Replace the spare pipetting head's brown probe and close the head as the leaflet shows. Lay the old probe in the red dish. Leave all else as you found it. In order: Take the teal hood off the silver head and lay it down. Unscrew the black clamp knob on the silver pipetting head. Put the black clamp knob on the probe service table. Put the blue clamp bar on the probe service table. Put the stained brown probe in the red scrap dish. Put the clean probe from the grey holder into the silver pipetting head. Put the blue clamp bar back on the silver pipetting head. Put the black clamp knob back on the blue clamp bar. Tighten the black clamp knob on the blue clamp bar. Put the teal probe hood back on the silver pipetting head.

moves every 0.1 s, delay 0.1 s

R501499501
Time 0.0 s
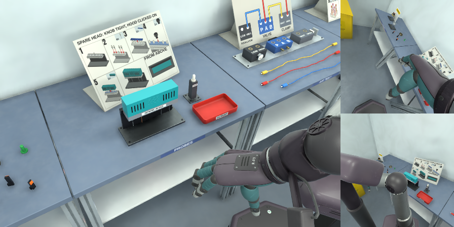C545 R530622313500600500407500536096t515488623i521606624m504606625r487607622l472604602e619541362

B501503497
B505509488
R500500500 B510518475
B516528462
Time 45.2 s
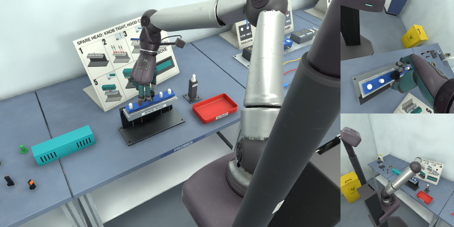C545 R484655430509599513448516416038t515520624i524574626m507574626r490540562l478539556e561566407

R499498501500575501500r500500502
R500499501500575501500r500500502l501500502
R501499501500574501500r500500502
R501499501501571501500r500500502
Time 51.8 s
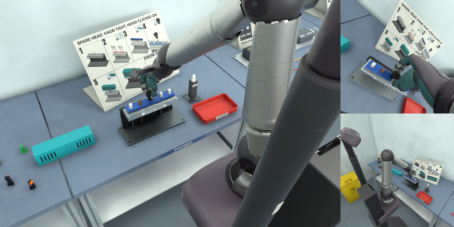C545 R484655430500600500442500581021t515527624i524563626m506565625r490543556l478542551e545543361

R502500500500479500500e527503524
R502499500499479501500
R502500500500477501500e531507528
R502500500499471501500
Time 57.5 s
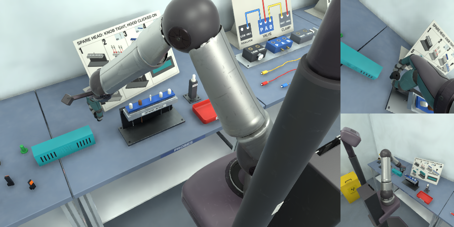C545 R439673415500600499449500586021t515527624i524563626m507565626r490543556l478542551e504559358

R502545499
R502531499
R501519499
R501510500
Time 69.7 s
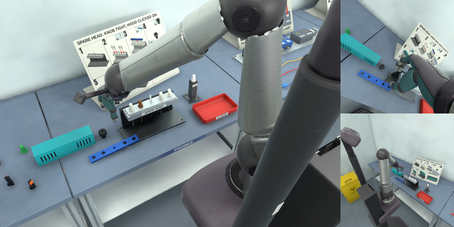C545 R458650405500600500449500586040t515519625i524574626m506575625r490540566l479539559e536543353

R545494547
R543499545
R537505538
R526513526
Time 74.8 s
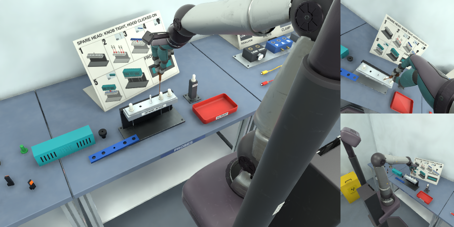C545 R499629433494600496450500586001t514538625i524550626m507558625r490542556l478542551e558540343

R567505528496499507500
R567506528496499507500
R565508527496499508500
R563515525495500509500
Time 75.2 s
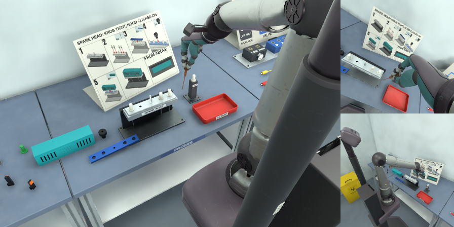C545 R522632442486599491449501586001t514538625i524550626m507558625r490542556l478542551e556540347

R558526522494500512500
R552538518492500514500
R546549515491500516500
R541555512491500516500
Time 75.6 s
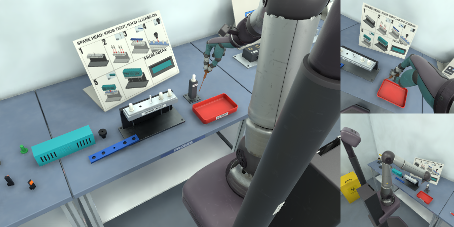C545 R539643449471594482449501586001t514538625i524550626m507558625r490542556l478542551e552543368

R533556509492500515500t503512496i499497499m499492497r500501499
R524551505494500511500
R514539502497500507500
R506526500
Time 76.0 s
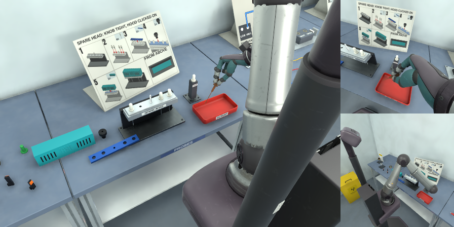C545 R548661451458587474449500586001t515538625i524550626m506558626r490543556l478542551e556553391

hold
hold
hold
hold
hold
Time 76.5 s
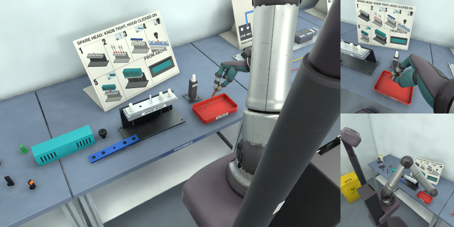C545 R548664451457587474449500586001t515538625i524550626m506558626r490543556l478542551e557555393

hold
Rt501512496m500492496
hold
hold
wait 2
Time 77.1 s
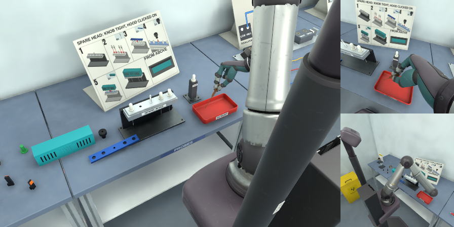C545 R548664451457587474449500586001t515538625i524550626m506558625r490543556l478542551e557555393

R500500498
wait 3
R499503499
R499507498500501500500
R498514498500502500500
R499519497500502500500
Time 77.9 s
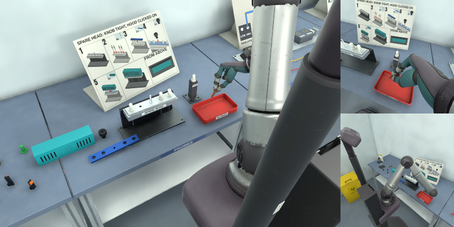C545 R548666451457587475449500586001t515538625i524550626m506558625r490543556l478542551e557555394

R499521498500502500500
R502521499
R506518502t500511496i499497499
R511517504
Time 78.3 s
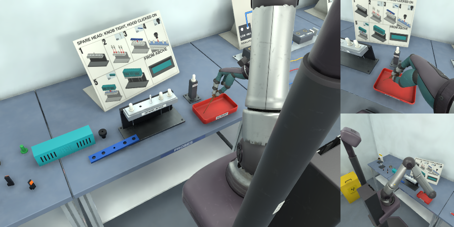C545 R548673451456587475451500587001t515538625i524550626m506558625r490543556l478542551e559559399

R513516506
R514516507t500508497i500498499m499494497
R514518507
R514519506m500493497
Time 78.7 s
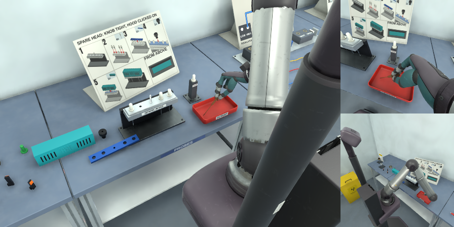C545 R552678453456586475451500587001t514537624i524549625m506558626r490543556l478542551e562564405

R512520505i500502501
R511520504
R509521504
R507520503m499491496
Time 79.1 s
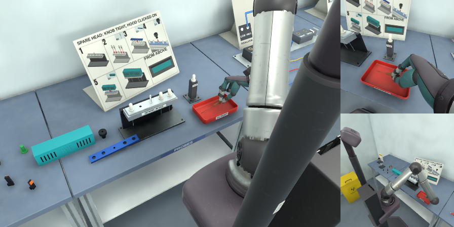C545 R556686455456586475451500587000t514538624i523548625m507559626r490543556l478542551e565570410

R505516502t502507498i499497498m500497498
R503511500t502506498
Rt502505499
Rt502506498m500499500
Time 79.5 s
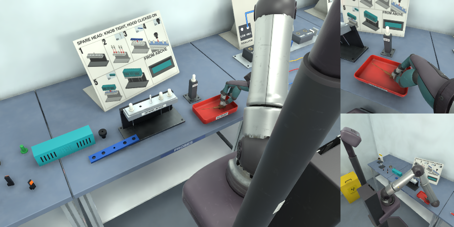C545 R558691456456586475451500587000t514542623i523547625m506553623r490543556l478542551e567573413

R500500499t502504499m500500501r500500501
Ri500499500l500500501
hold
hold
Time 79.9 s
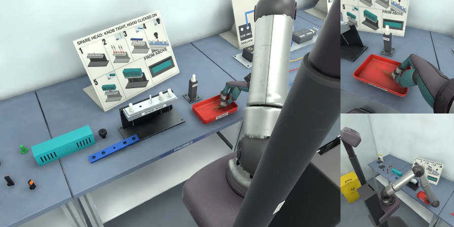C545 R558691457456587476451500587000t514541623i523547625m506554624r490543557l478542552e567573413

Rt502503500i500501500m500501500r500499501l501499501
Rt502495500i501508501m500506500r500498503l501498503
Rt501487501i501516501m500512501r500496505l501497504
Rt501485501i501518501m500512501r500499507l500499505
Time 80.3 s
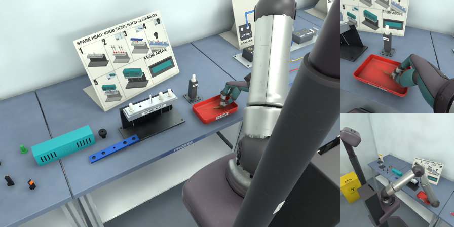C545 R558691457456587475451500587000t514539623i523550625m506557624r490541559l479540554e567573413

Ri500515499r500500505l500500504
Rr500501503
Rr500500502l500500502
hold
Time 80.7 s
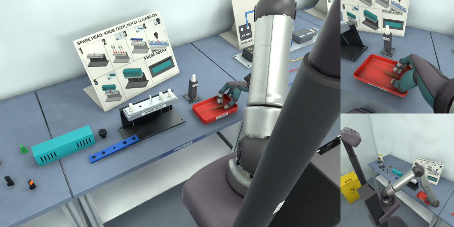C545 R558691456456587475451500587026t515526624i524568626m507567625r490540565l478539558e567573413

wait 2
R500497499
R500492499
R499482499
R498470500501501499500
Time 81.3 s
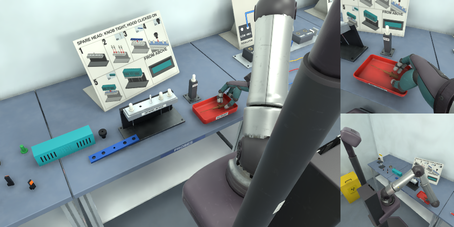C545 R558690456456587475451500587027t515526624i524568626m507568625r490540566l478539559e566572412

R494460502502502497500
R487453505504503493500e475464466
R478448508506504488500e466460456
R468445512508506484500
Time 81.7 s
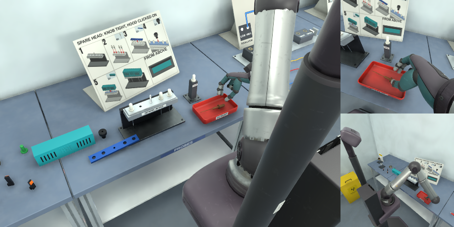C545 R556677458460589479453500588027t515526624i524568626m507568625r490540566l478539559e559560401

R461449515509507481500
R456456518509507480500
R451468521509506480500
R448481524508504481500
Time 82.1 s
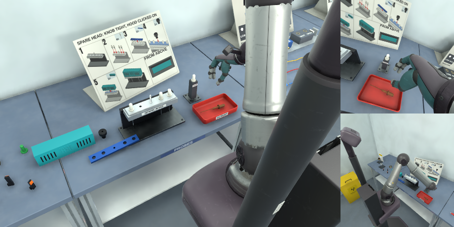C545 R543661464480598491461501592027t515526624i524568626m507568625r490540566l478539559e547549383

R452490522507503484500
R462496518506502488500
R475498511504501493500
hold
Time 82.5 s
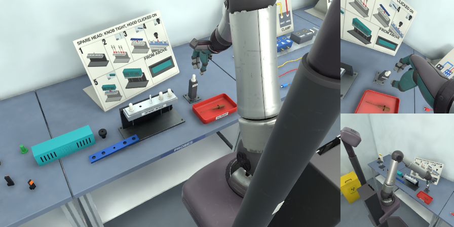C545 R528657472498600499464500593027t515526624i524568626m507568625r490540566l478539559e537550380

R496499501501500499500
R500499500
hold
hold
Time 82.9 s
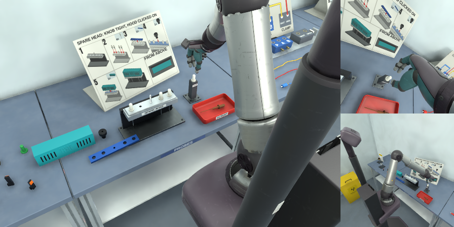C545 R526657472499600500464500593027t515526624i524568626m507568625r490540566l478539559e536550380

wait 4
R502500499
hold
hold
hold
R501503499
R501507499
R501514499
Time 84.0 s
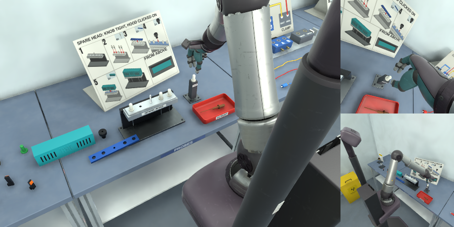C545 R526658472499600500464500593027t515526624i524568626m507568625r490540566l478539559e537550380

R501519499
R501522499
R501521498
R501517498
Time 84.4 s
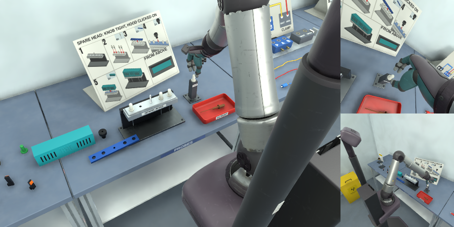C545 R526664472499600500464500593027t515526624i524568626m507568625r490540566l478539559e538552385

R501512499
hold
R500502499
hold
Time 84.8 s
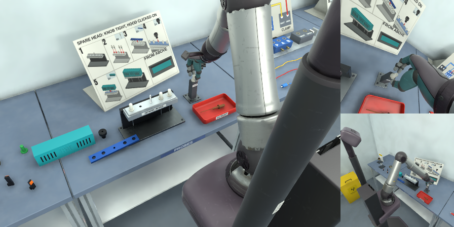C545 R526668472499600500464500593027t515526624i524568626m507568625r490540566l478539559e540553387

hold
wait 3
Rt500506500i500494500m500495500
hold
Rt500506500i500494500m500495500
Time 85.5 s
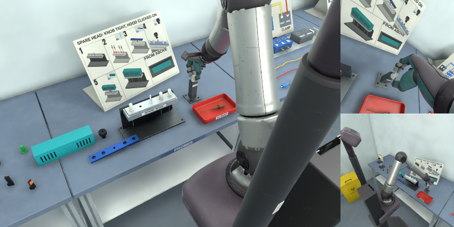C545 R526669472499600500464500593022t515528625i524565626m507565625r490540566l478539559e540553387

Rt500505500i500494500m500495500
Rt500505500i500494500m500495500
Rt500505500i500494500m500495500
Rt500505500i500494500m500494500
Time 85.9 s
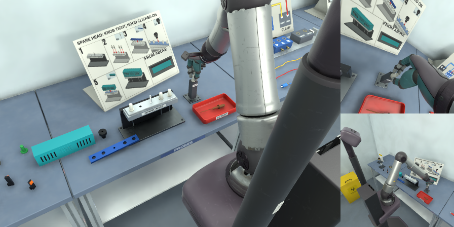C545 R526669472499600500464500593010t515534625i524559626m507560626r490540566l478539559e540553387

Rt500501500i500496500m500494500
Rt500503499i499497499m500499499
Rt501509497i499496498m499498498r500500499l501500499
Rt501514495i498495497m499497497r500500497l501500497
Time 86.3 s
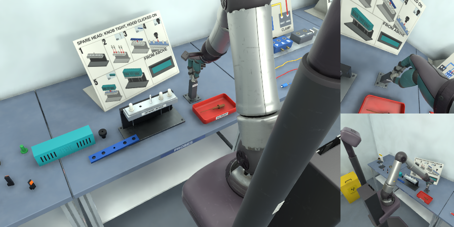C545 R526668472499600500464500593005t515535625i524555626m507556626r490540566l478539559e540553387

Rm500495497
Ri498494498m500494497r500500497l501500497
Ri499493498r500500497l501500498
R501498500l501500498
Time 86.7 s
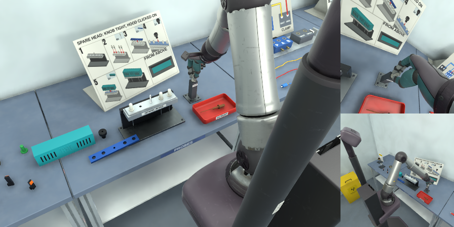C545 R526669472499600500464500593003t515538624i524556626m506557625r490540562l479539556e540553387

R501496500r500500497l500500498
R501491500
R501485499r500501497l500500498
R500476499e488495484
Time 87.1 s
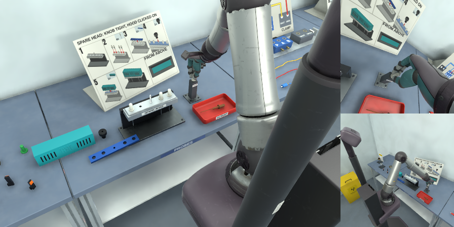C545 R526667472499600500464500593002t515538624i525554626m506557625r491540559l479539554e539552385

R500469499
R500462499r499501498l500501499
R501457499
R501455499
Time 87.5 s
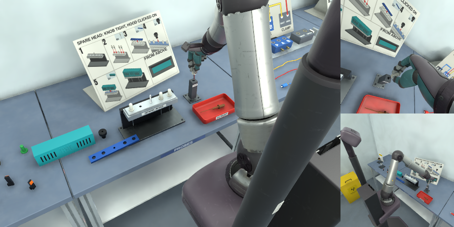C545 R526656472499600500464500593002t515538624i525554626m506557625r490541557l479540552e536549378

R500454498
R495456493500499499500t502510497r500502499l500501499
R488459486500498499500
R478463477500497500500
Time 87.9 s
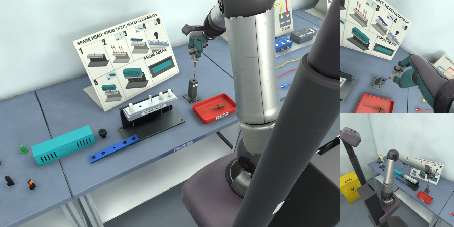C545 R525641471500600500463500593002t515538624i525554626m506557625r490542556l478541551e536546368

R469467468500496500500
R462472461499494500500
R458477457499493500500
R456483455500491500500
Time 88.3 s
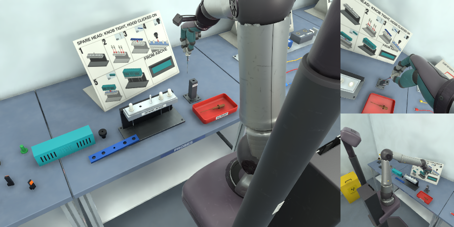C545 R514630460500600500458500591002t515538624i524554626m506556625r490543556l478541551e541542355

R455490454500490500500
R454494454500488500500
R454497454499487500500
R454498453499487500500
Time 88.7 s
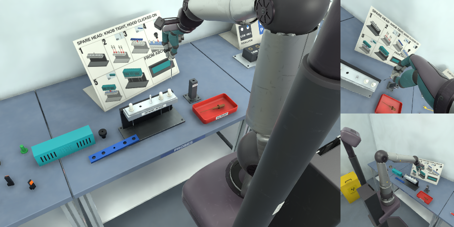C545 R498626445500600501448500585002t515538624i525554626m506556625r490543556l478541551e549541348

R454499453500487500500
R457501457500488500500
R464506463500490500500
R474512474499492500500
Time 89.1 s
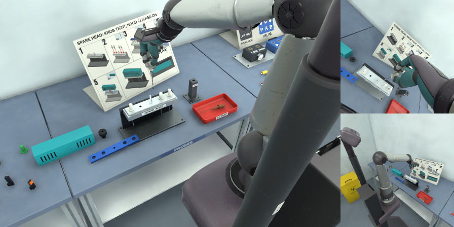C545 R483627429501600500436500576002t515538624i525554626m506556625r490543556l478541551e553540346

R485519484
R494521493
R499518497
R501511499500500501500
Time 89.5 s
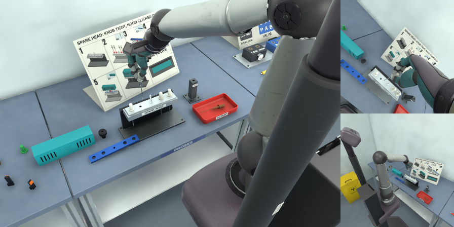C545 R477633424501600500431501573002t515538624i525554626m506556625r490543556l478541551e549541347

hold
hold
hold
hold
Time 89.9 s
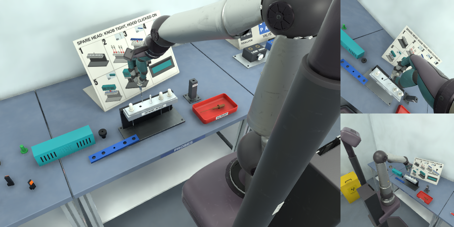C545 R477635424500600500431500573002t515538624i525554626m506556625r490543556l478541551e548541347

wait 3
R500501500501500501500
R499503501502500501500
R497507501502500502500e491501499
R497510501502500502500
R498511501
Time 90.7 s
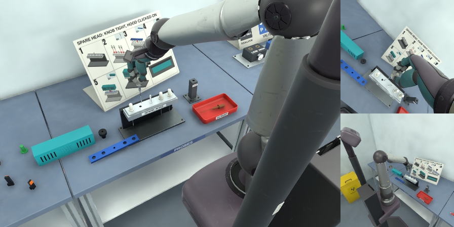C545 R476637424498600502431498573002t515538624i525554626m506556625r490543556l478541551e546541347

R500511501
R501509500501500500500
R501507500
hold
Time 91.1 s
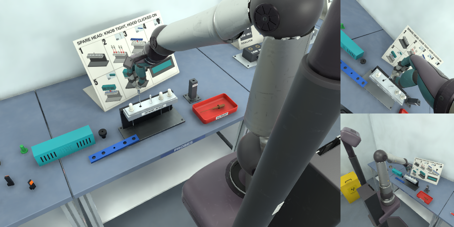C545 R475640424498600503431497573002t515538624i525554626m506556625r490543556l478541551e544541347

hold
Rt501511497i498493498l500501500
hold
hold
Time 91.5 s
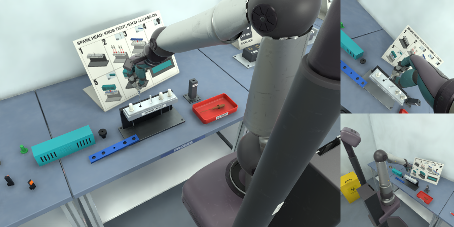C545 R475641425498600503431497573002t515538624i524554626m506556625r490543556l478542551e543541348

hold
R502503500
R502507500
R502514500
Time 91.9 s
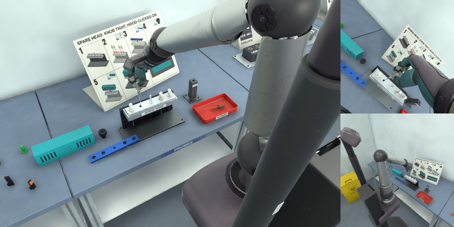C545 R475642425498600503431497573002t515538624i524554626m506556625r490543556l478542551e543541348

R501520499
R501525499
R501526500
R502525500
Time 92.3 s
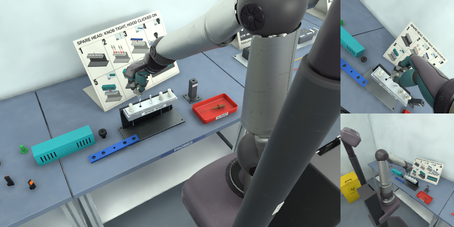C545 R475650425498600503431497573002t515538624i524554626m506556625r490543556l478542551e539542351

R502522500
R502518500
R502516499
R501514499
